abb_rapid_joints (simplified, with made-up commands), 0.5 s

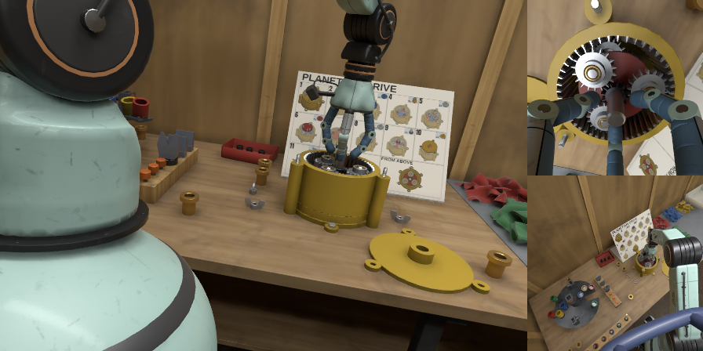R joints 35 33 92 7 48 -29, 427 -309 137, 0 1 -100, 98 -19 0, 39, tips 0 -28 146, 24 14 146, -23 14 146. Torso joints 268. Base. Camera -334 -211 342, 93 7 -35, 12 -99 12
MoveAbsJ [35.2,33.5,92.2,7.1,48.0,-28.9], v10, fine, tool0;
g_MoveTo 38.8;
Set_thumb [0.0,-27.7,146.2];
Set_index [23.9,13.5,146.4];
Set_middle [-23.4,13.6,146.3];
Set_torso [268.1];
Set_base [0.0,0.0,0.0];

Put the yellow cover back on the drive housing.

MoveAbsJ [41.8,29.0,93.2,7.7,52.1,-25.0], v150, fine, tool0;
g_MoveTo 45.6;
Set_thumb [0.0,-31.4,146.2];
Set_index [27.0,15.7,146.4];
Set_middle [-27.2,15.9,146.4];
